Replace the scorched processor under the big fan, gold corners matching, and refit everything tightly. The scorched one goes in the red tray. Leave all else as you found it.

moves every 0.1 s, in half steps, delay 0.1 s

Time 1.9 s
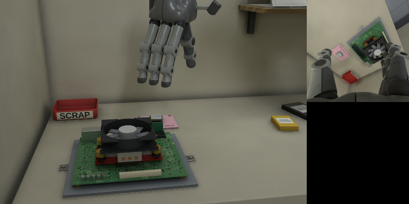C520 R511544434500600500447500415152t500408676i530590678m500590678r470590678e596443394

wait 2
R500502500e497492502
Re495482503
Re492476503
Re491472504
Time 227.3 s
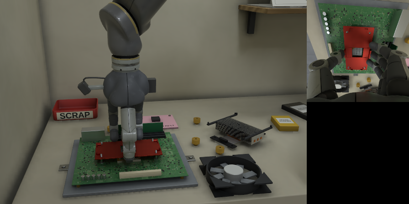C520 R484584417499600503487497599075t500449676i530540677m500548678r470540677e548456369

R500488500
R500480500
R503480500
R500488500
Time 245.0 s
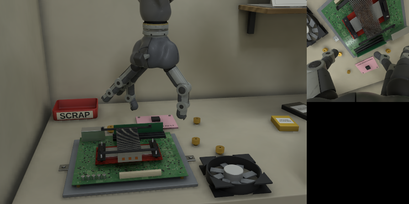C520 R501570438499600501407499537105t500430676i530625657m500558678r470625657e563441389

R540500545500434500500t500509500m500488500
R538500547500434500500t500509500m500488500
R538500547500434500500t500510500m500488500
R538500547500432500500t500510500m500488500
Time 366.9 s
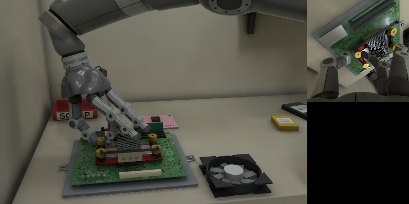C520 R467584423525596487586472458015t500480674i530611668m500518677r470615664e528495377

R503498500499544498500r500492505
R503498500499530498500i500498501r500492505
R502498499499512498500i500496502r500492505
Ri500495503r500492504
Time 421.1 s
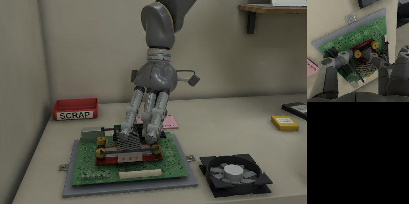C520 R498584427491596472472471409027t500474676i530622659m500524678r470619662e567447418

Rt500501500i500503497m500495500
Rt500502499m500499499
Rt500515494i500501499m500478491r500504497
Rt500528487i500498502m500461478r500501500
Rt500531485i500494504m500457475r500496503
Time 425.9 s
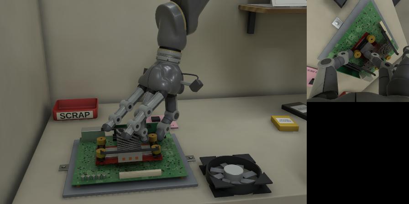C520 R498584427482596477441471425033t500473675i530624657m500529679r470625657e569444414

R500500500502452499500m500496499
R501500502m500493498
hold
hold
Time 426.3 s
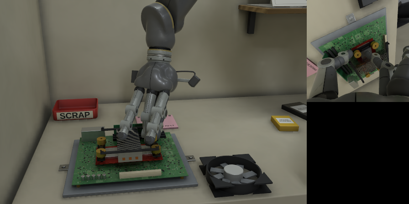C520 R498584427491596473472471408033t500473675i530624657m500529679r470625657e567447418

Rt500502501m500496500
Rt500504501m500495500
Rm500495500
Rt500505500m500495500
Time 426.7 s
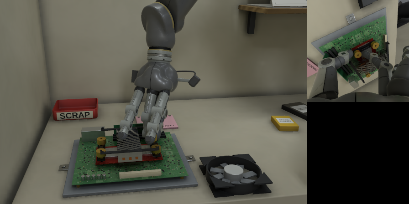C520 R498584427491596473471471409026t500474676i530624657m500523678r470625657e567447418

Rt500501500m500495500
Rm500495500
Rt500512495i500498502m500483493r500499501
Rt500525489i500495504m500466482r500495504
R500500500500502500500t500532484i500493506m500457474r500492507
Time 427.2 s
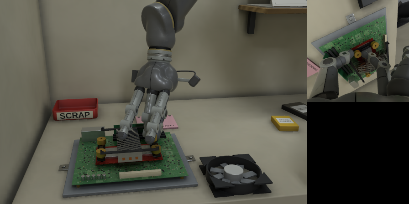C520 R498584427491596473471471409019t500476676i530624657m500519679r470625657e567447418

R502500499500516500500t500533483i500492506m500454471r500492506
R502498499500534500500t500533483i500492506m500452469r500492506
R500498497498542501500i500492506r500492506
R500498497498544501500i500492505r500492505e508486480
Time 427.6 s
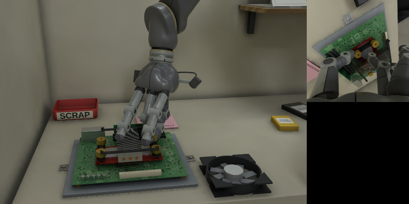C520 R498584427488596475459472413015t500480675i530616664m500518678r470615665e568446417

R502498499498530501500i500492505r500492505
Ri500492505r500492505
Ri500492505r500492505
R504498495i500492504r500492504
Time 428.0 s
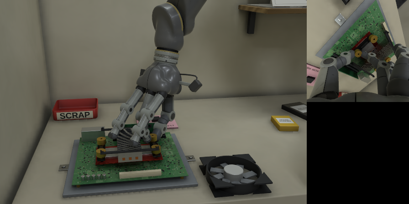C520 R498585428482596478442471424014t500480675i530606670m500518678r470606671e569444414

R504498495499504498500t500531484i500492504r500495503
R505496494497524500500i500493504r500497501
R505496494497546500500m500452468r500497501
R507496493498538501500
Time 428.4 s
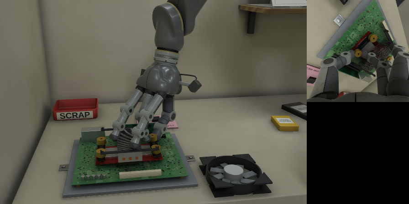C520 R498585428480596479436471428014t500480674i530597675m500518678r470599675e569443413

Rr500497501
hold
hold
Rt500518493m500470486
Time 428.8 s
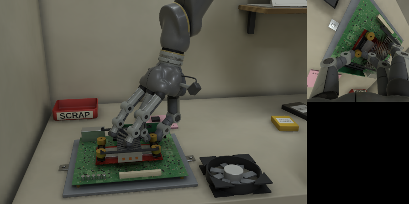C520 R498584427477596483426471440015t500480674i530595676m500518678r470595676e570442411

R499498496497494500500t500502499m500497499r500501500
R499498496497468500500t500499500m500501500
R498500497499440498500t500497500m500502500
R497500500499426498500t500497499m500503499
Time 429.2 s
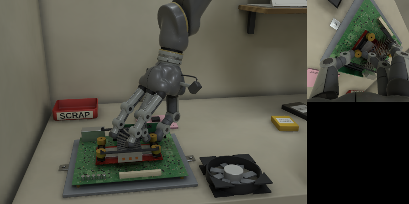C520 R498584427479596480433471432018t500478675i530595677m500519679r470596676e570443413

R497500500498428501500e484524526
R498500501498456501500t500499500
R500500500500486500500t500499500
R500500500500498500500m500501500
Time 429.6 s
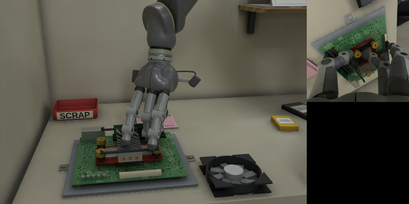C520 R498584427491596472471471409024t500475674i530595677m500522678r470596676e567447418

hold
Rt500501501i500530480m500496500r500528481
Rt500502501
hold
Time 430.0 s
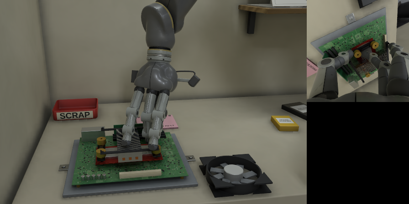C520 R498584427491596472471471409024t500475675i530600674m500522678r470601674e567447418

Rt500503501m500496500
Rt500504499i500502499m500492497r500502498
Rt500517493i500495504m500472487r500496504
Rt500529486i500493506m500456474r500493506
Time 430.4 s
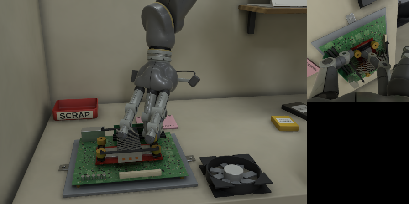C520 R498584427491596472471471409019t500476676i530625657m500519678r470624657e567447418

Rt500532483i500490508m500452469r500492506
R503498500500502500500t500532484i500493505m500452469r500492506
R502498499500518500500i500495503r500492506
R503498498500536500500i500498501r500492505
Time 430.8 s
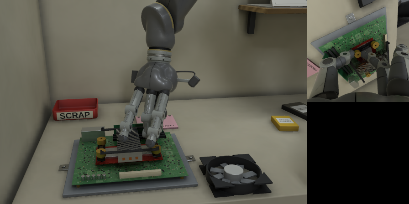C520 R498584427491596473470471409015t500479674i530611668m500517677r470616664e567447418

R503498498500544500500i500501499r500492505
R502498499498542501500i500503498r500492505
R502498499498526501500r500492505
R505498497497510500500r500492505
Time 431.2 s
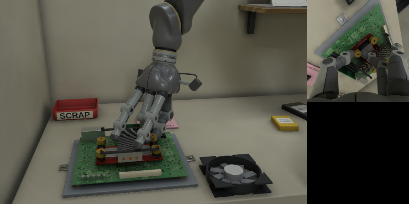C520 R498584427483596477445471421014t500479674i530604673m500517677r470607670e569444415

Rr500492504
hold
R507498495500504500500
R507498495500528500500r500497501
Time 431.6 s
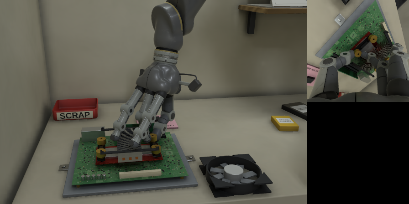C520 R498584427482596478442471424014t500479674i530604673m500517677r470597675e569444414

R505496494497548500500
R507496493497536500500
R504498495
Rt500530485m500451467
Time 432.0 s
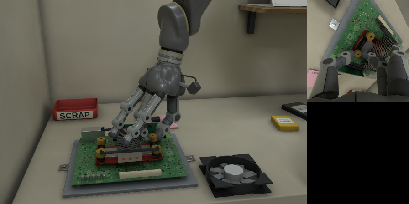C520 R498584427477596483426472439015t500480674i530604673m500517678r470594676e570442411

hold
Rt500523490i500503498m500461478
Rt500508497i500501499m500486494
Rt500499500i500501500m500501500
Rt500498500m500502500
Rt500497500i500502499m500502500
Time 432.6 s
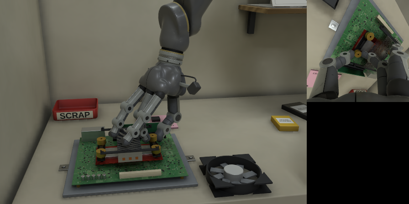C520 R498584427477596483425472440018t500478674i530603673m500519678r470594676e570442411

Rm500502500
Rt500498500i500501500m500502500r500502499
Rt500498500i500501499m500503500
Rt500499500
Rt500501500m500503500
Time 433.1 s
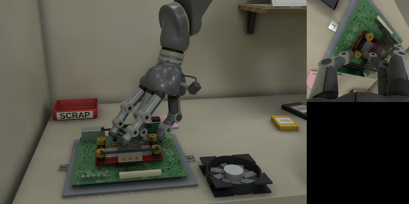C520 R499584427477596482425471440023t500475674i530604673m500521678r470595676e570442411

Rt500503500m500503500
hold
Ri500505497m500503500
R500498500
R499486498
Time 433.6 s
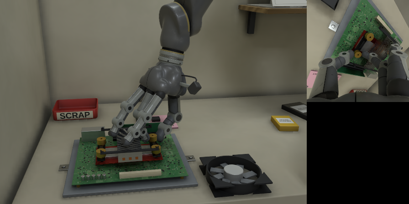C520 R499584427477596482425471440022t500477675i530601674m500522677r470596675e570442411

R499474498
R500466500m500500501
R500462500t500502499m500499500
R500466500t500499500i500509494m500500501r500510495
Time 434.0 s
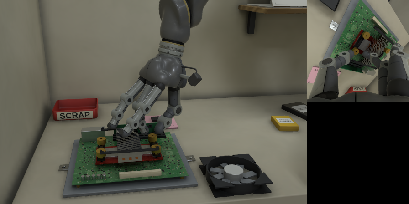C520 R499578427477596482425471440024t500477675i530604673m500524678r470596675e573439409

R501472502t500498501i500512492r500516491
R501484502t500497501i500516488m500501500r500517490
Rt500497501i500511492r500516489
Ri500506495r500512491
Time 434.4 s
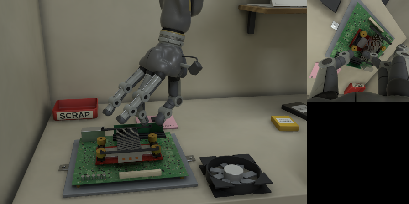C520 R499573427477596482425471440025t500476675i530615666m500524678r470611667e576437407

Ri500505496r500510493
Rt500498500i500505495
Rt500489504i500500499m500509503r500499501
Rt500468508i500488509m500526505r500486511
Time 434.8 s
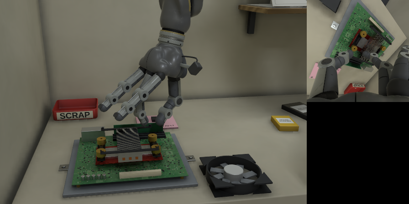C520 R499573427477596482425471440028t500474675i530621660m500525678r470623658e576437407

Rt500448504i500483511m500549503r500476516
Rt500443498i500478512m500552499r500473516
Rt500459494i500487507m500538496r500479511
Rt500477493i500495501m500523494
